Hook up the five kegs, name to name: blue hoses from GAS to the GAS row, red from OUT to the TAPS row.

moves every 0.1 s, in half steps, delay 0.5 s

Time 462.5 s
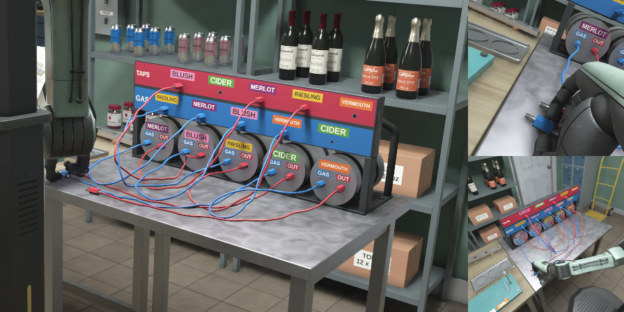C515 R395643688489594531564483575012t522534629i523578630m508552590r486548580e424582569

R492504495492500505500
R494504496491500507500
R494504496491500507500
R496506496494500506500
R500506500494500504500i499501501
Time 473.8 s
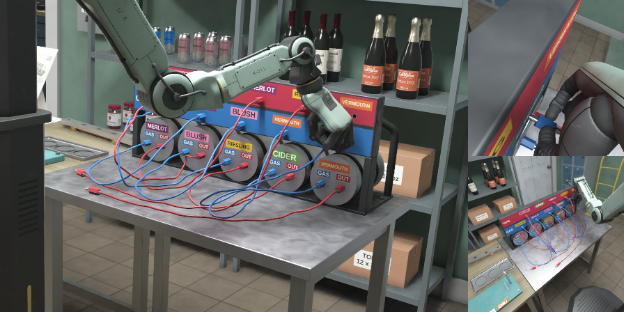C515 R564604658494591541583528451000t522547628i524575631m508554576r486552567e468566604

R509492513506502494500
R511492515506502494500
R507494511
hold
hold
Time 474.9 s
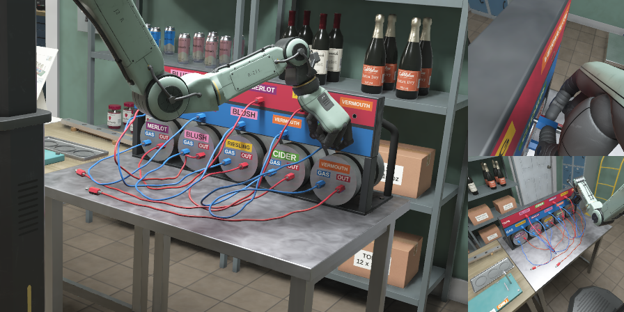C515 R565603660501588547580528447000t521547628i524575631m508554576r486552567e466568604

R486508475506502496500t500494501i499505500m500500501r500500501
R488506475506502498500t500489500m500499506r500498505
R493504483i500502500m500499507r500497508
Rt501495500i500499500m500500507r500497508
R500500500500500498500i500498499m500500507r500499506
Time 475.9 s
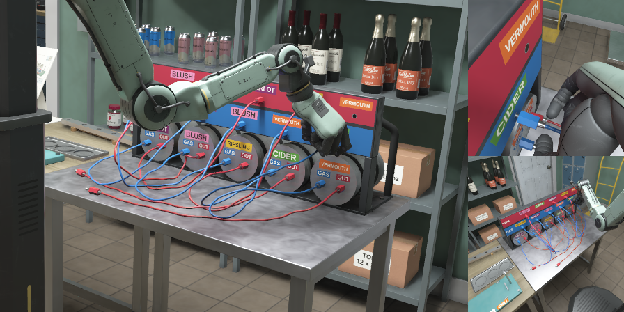C515 R562604654504586551580528448014t522534628i523581631m508553583r486549575e460572598

Rt500501500i500495500
Rt500502500i501495500
Rt500502500i501495500
Rt500503500i501495500
Rt500504500i500495500
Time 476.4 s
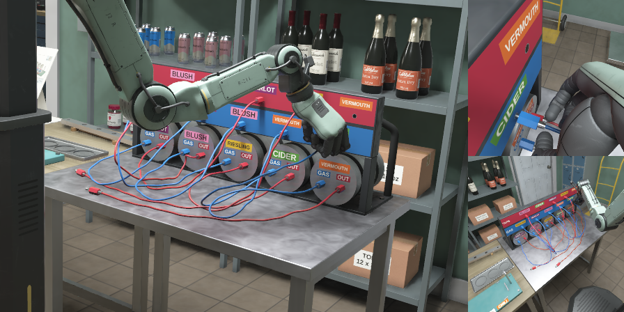C515 R562604654504586552581528448006t522538629i524575631m508552590r486549580e460572598

Rt500504500i499500500
Rt500504500i500501500
Rt501502498i501496498
Rt501506496i502491496m500500497r500500497
R500500502t501506496m500499496r500500496
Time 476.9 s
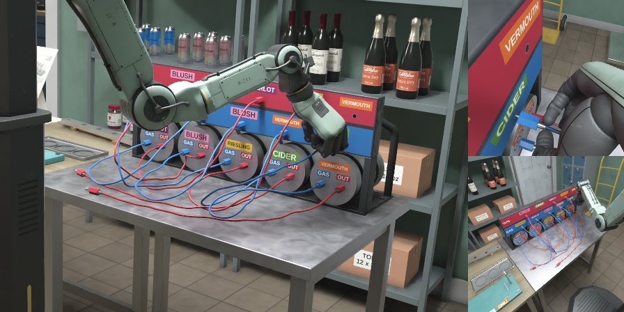C515 R562604654504586551581528448000t522541629i525567631m508552590r486549580e460572598

R503498508i501492496m500500496
R507496515t501508497i501492496m500500496r500500497
R511494519t502509496i502490495m500500496r500500497
R514494523t502511495i502489494m500500496r500500497
R516496527t503512494i502487493m500500496r500501497
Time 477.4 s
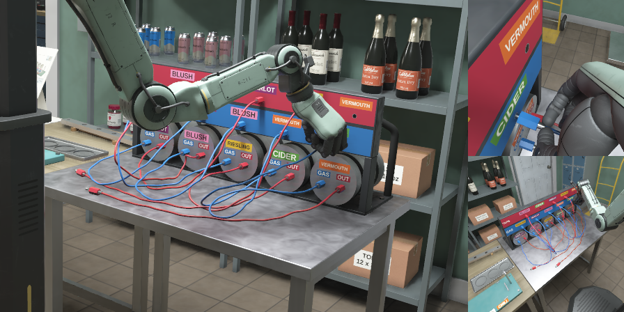C515 R562604654504586551581528448000t523544628i525565631m508552589r486549579e460572598

R517494533t503514493i502486492m500500496r500501497
R517494535t504515492i503485491m500500496r500501497
R519490542m500501497r500501497
R524488548t504514493r500501497
R528486552
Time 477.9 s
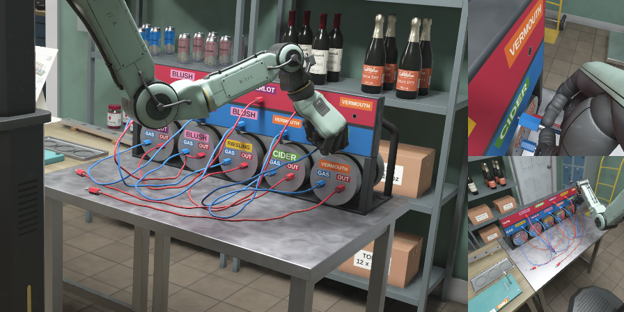C515 R563604655504586551580528447000t521544628i525564630m508552582r486549574e461571599

R528486554
Rm500501499r500501500
R524486546t504508496i502491495m500500502r500500502
R517488537t503498500i500504499m500499508r500499506
R512488527t502490502i498512501m500499509r501496509
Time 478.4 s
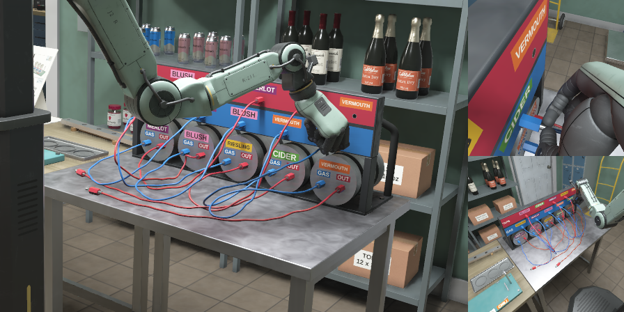C515 R564604656504586551579528446000t520545627i525564630m508553576r486550569e463570601

R509488517t502488503i498512501r500497508
R506492504t500491501i498510502r500499506
R502498496t500497500i499507502m500500503
R503500492m500500504
R501500492i500499500
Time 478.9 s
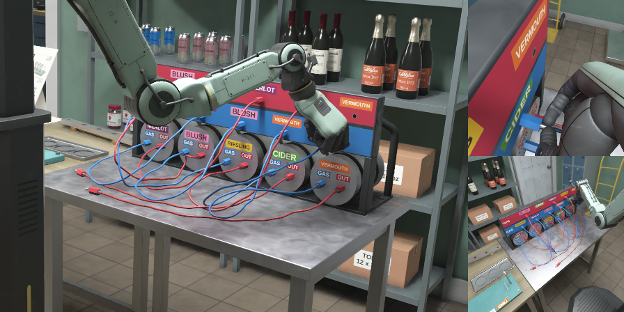C515 R563604656504586551579528446000t521546627i525567629m508553579r486550570e462570601

Ri500497500
hold
hold
R500502502
R498502504
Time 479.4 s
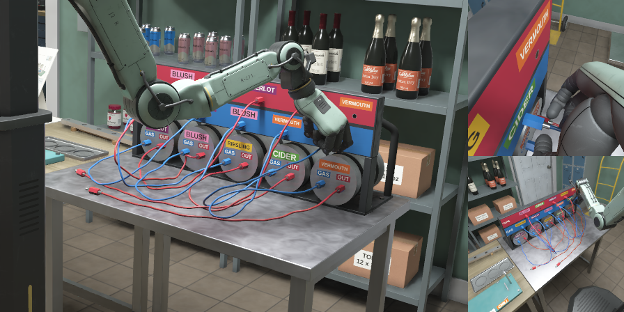C515 R564603657504586552581528448013t522534629i523581631m508552588r487548580e461571600

hold
hold
R500502500
hold
R500500500
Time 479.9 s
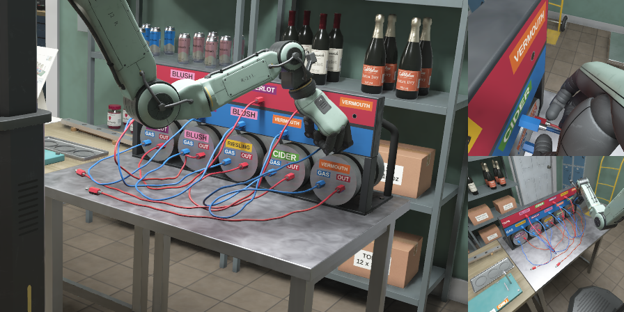C515 R564602656504586552581528448012t522534629i523578631m508553589r487548580e462571599

R498492496
R497478486
R494466473
R487458463
R469454457498496500500
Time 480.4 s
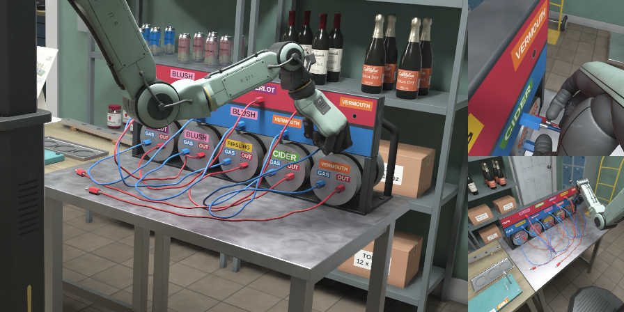C515 R563603656504586551581528448012t522534629i523578631m508553589r487548580e461571600

R445452456496492500500
R426454474494486498500
R415458505492480497500
R410462527490478497500
R407468535490476497500
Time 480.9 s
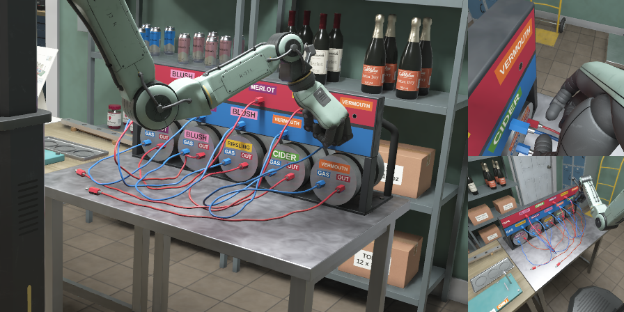C515 R562596651505586551581527447012t522534629i523578631m508553589r487548580e461572597

R407472537490474495500
R405476535490472495500
R403480534492470495500
R403484538494470496500
R403490538496470498500
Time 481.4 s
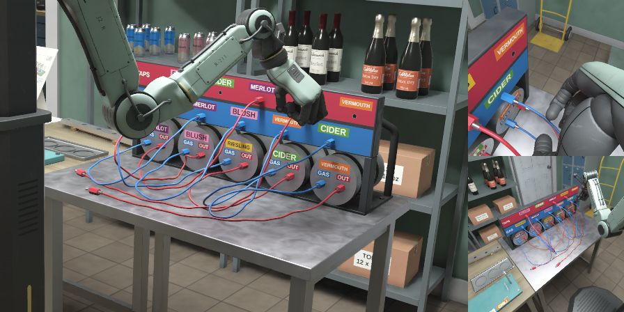C515 R542584647501589547588522457012t522534629i523578631m508553589r487548580e451576594

R405494539496470498500
R405498539496470496500
R403502536498468496500
R401504534500466496500
R399504534500466496500
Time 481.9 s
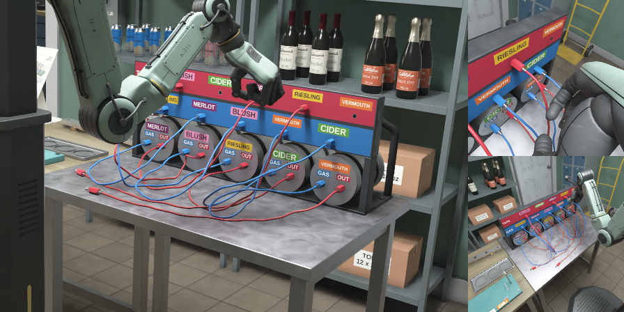C515 R515578656495592539597513480012t522534629i523578631m508553589r487548580e439579593

R401506532498466496500
R399508530498466494500
R399510528500466494500
R397510528502466494500
R398510526502464494500
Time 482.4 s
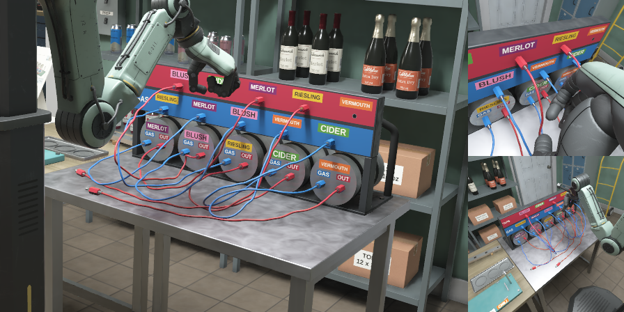C515 R488577665490594533599508508012t522534629i523578631m508553589r487548580e428581588

R398512524503464492500
R402512522503466492500
R404514520502468494500
R418512518502472496500
R441508511502478496500
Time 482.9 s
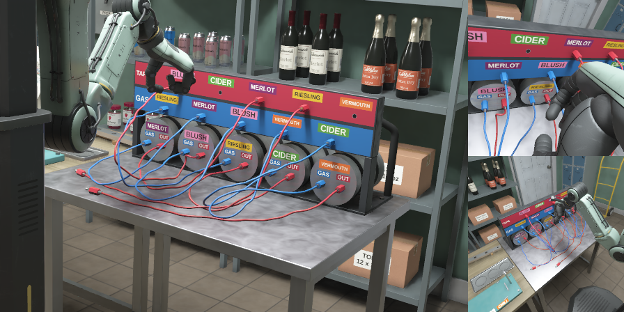C515 R461579673487595529593502538012t522534629i523578631m508553589r487548580e421582579

R463504507502486498500
R484504505
hold
hold
hold
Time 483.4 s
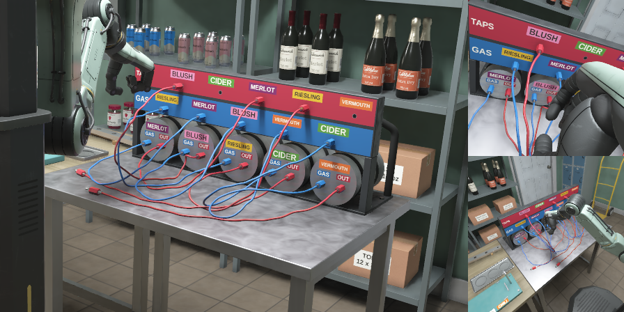C515 R435583678486596526577494563012t522534629i523578631m508553589r487548580e420582572

hold
hold
R500498498
hold
R500498498
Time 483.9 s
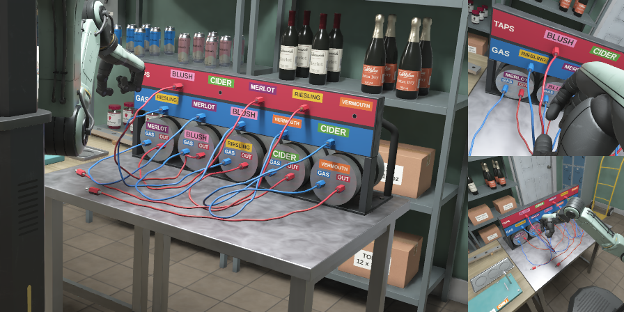C515 R430583679485595526573493568012t522534629i523578631m508553589r487548580e420582571

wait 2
B499500500
B492500500
R500500500 B479500500
B466500500
B457500500
B453500500
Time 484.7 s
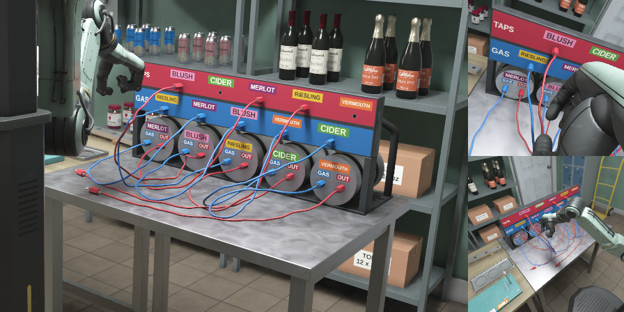C515 R430583679485595526573493568012t522534629i523578631m508553589r487548580e420582571

B454500500
B460500499
B472500499
B486500500
hold
